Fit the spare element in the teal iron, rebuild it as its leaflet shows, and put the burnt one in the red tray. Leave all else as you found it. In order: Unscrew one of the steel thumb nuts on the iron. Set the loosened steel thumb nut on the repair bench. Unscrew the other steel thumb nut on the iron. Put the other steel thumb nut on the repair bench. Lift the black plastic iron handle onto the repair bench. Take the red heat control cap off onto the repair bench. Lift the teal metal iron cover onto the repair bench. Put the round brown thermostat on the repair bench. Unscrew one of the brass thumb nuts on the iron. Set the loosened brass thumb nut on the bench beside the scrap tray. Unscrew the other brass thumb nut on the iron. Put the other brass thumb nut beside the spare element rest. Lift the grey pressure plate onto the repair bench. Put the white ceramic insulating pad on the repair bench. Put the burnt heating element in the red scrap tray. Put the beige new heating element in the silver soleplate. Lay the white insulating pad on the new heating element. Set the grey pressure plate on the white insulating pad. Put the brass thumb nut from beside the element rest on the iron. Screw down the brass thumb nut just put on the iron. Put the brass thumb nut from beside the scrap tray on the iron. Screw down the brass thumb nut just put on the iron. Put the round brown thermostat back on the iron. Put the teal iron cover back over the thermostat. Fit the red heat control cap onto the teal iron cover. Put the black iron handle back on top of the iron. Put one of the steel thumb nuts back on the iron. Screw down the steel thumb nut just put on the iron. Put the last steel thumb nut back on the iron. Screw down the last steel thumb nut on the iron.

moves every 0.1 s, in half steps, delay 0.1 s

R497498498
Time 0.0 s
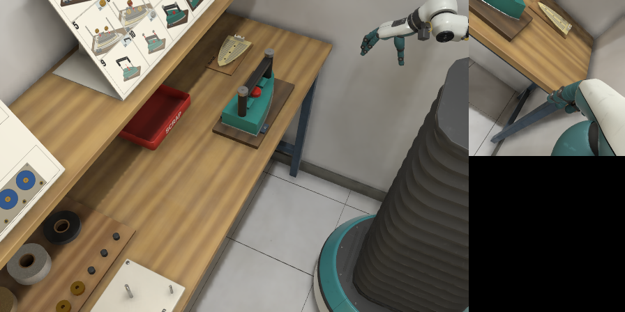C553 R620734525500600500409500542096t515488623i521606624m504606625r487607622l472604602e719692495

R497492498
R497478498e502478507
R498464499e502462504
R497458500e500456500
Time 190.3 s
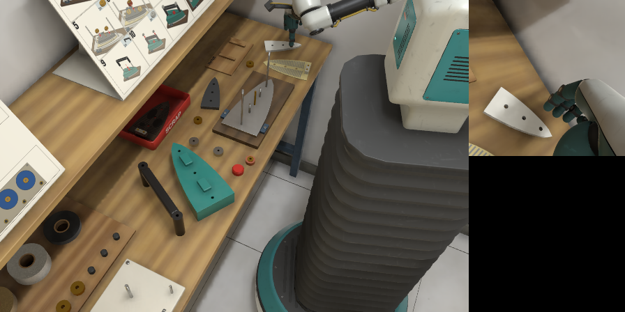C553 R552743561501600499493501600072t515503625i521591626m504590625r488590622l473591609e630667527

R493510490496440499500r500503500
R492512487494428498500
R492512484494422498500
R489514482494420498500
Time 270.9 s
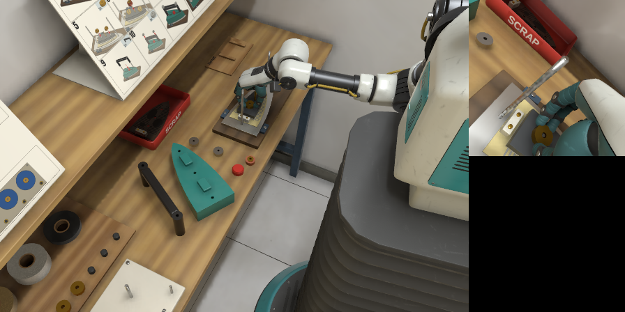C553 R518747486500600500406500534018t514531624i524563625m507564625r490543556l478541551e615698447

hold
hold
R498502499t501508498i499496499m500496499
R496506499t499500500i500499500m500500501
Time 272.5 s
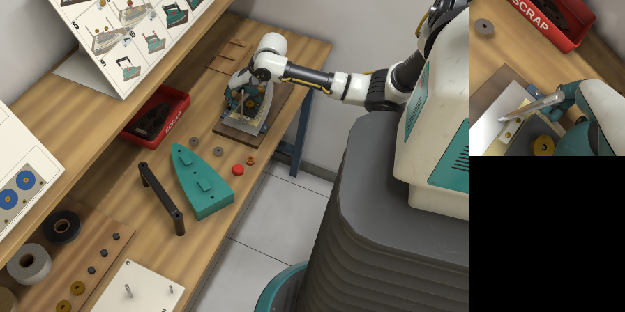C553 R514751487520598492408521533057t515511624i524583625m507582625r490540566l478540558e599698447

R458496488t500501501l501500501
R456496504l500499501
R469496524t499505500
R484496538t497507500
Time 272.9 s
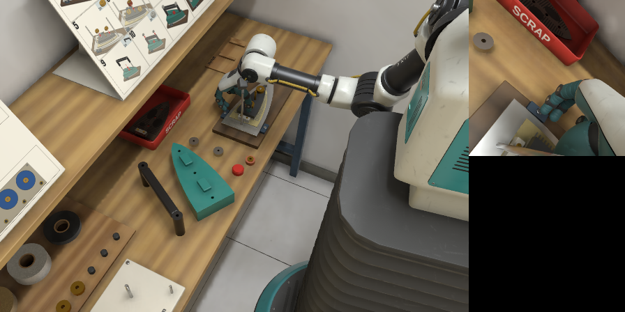C553 R506751487520598492408522534059t519508625i524582625m507582625r490540566l479539559e588698445

R507496540t495506500
R526498535t491504500
R542498514t492499500
R548498494t493496500
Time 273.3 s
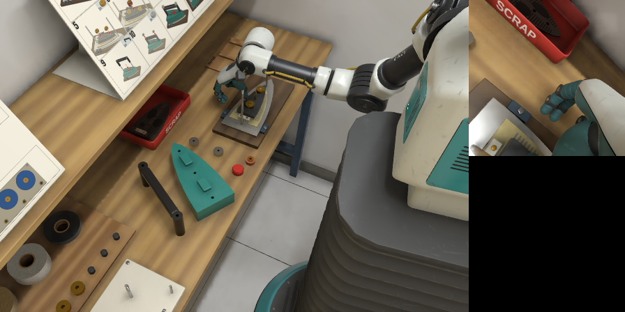C553 R508750493520598493408521534048t515519624i524582625m507582625r490540566l478539560e590696449

R538500473t496493500
R520500460t500491500
R494498458t503493500
R475498463t506495500
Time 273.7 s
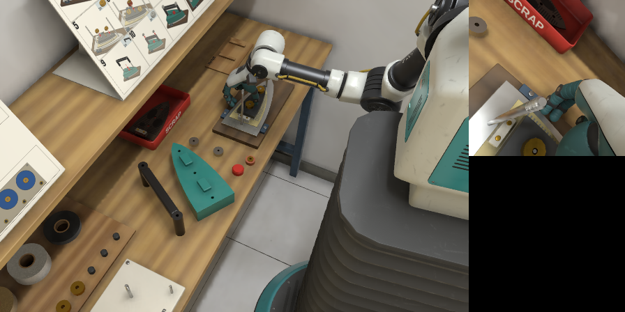C553 R513751488520598493408521533058t508510624i524582625m507582625r490540566l478539560e596698446

R461496483t507499500
R458496503t507504501
R466494525t504507501
R484496538t501508500
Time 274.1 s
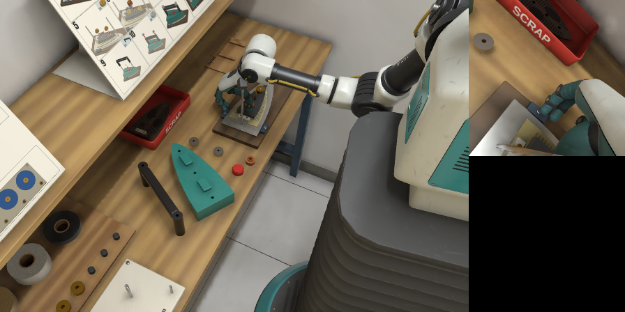C553 R507751486520598493408521533063t518504624i524582625m507582625r490540566l478539560e590698444

R508496542t498508500
R528498536t493506500
R542498517t490502500
R546500495t490496500
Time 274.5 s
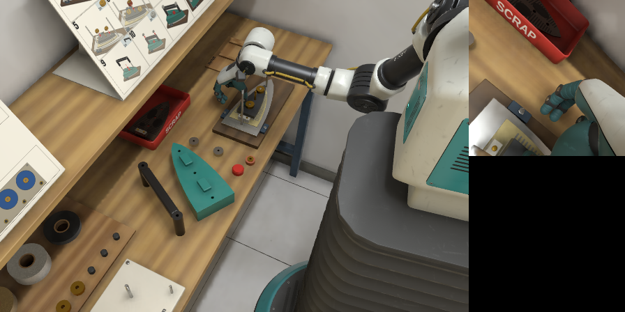C553 R508750493520598493408521534047t518521624i524582625m507582625r490540566l478539560e591696449

R539500472t493491500
R522500459t498488501
R498500456t501488501
R476498462t506493501
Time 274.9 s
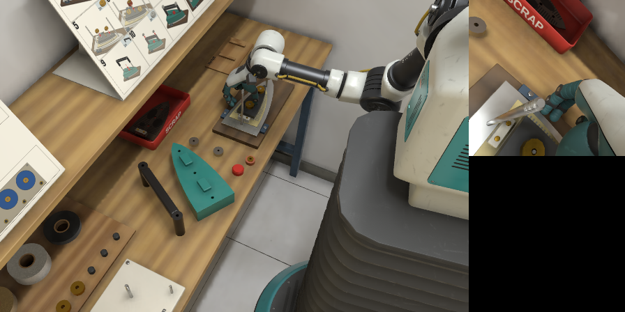C553 R513751488520598493408521533058t507509624i524582625m507582625r490540566l478539560e596698446

R462496481t508498500
R458496503t506502500
R468496526t504505500
R487498537t501506500
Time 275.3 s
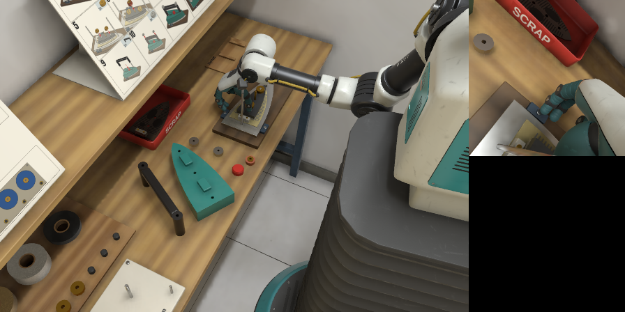C553 R506751487520598492408521534063t519505624i524582625m507582625r490540566l478539560e588698444

R508496542t497507500
R529498535t492506500
R544500518t489504500
R548502496t488497500
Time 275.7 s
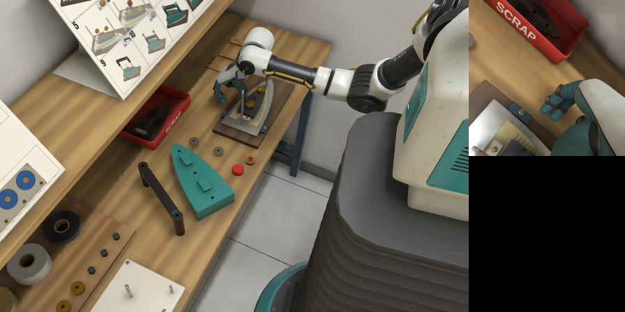C553 R507750493520598493408521534049t521519624i524582625m507582625r490540566l478539560e588696448

R543502473t491491500
R530500457t495488501
R515498464t499488501
Rt504492501
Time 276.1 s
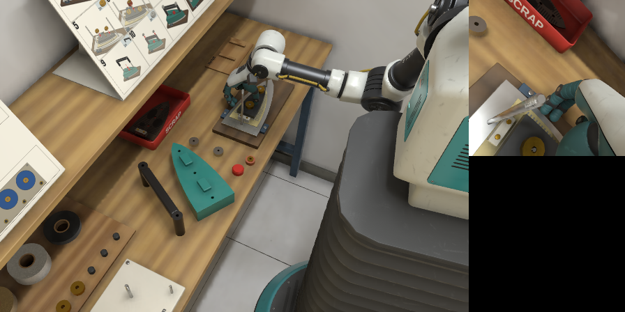C553 R514750488520598493408521534057t509511624i524582625m507582625r490540566l478539560e598698447

Rt505498500
Rt505502500
Rt503504500
hold
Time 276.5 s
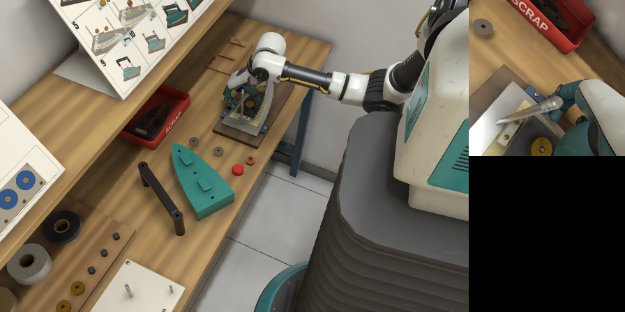C553 R514751488520598493408521533058t514510624i524582625m507582625r490540566l478539560e598698447

R498496496
R485496486t501501500
R470498480t501501500
R460498487t501502500
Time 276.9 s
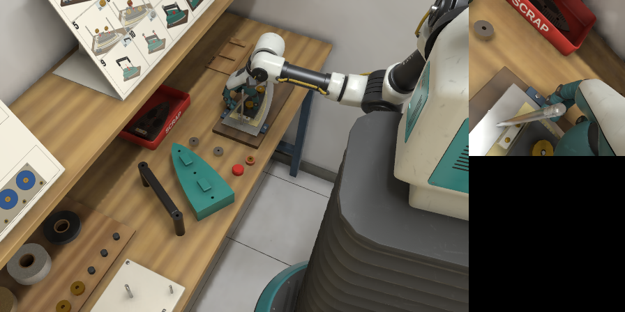C553 R512751486520598493408521533059t515508624i524582625m507582625r490540566l478539560e595699445

R459496504
R469496524t499506500
R484496538
R507496540t495505500
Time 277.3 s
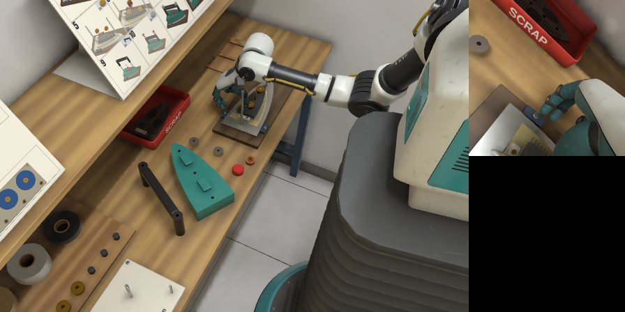C553 R505751489520598492408521534056t521512624i524582625m507582625r490540566l478539560e587697446

R527498533t492503500
R542498514t492499500
R546498492t494496500
R536500472t496492500
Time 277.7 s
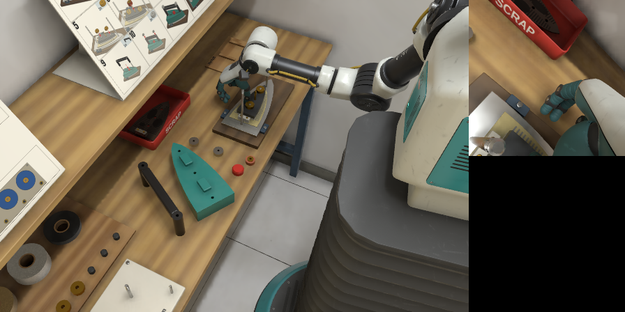C553 R511750493520598493408521534048t512520624i524582625m507582625r490540566l478539560e593696450

R520500457t500490500
R496498456t503492500
R477498465t506496500
R462496484t506500500
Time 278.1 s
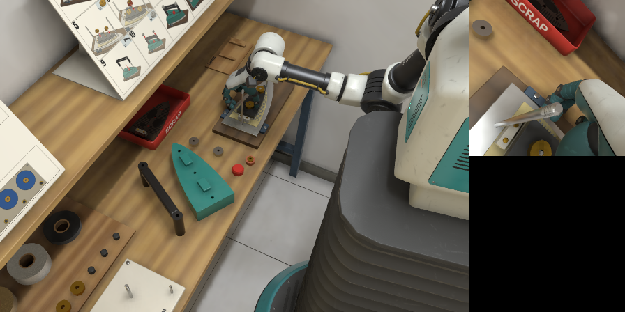C553 R512751486520598493408521533062t511506624i524582625m507582625r490540566l478539560e595699445

R459496504t505503500
R469496524t502505500
R484496538t500507500
R507496540t497508501
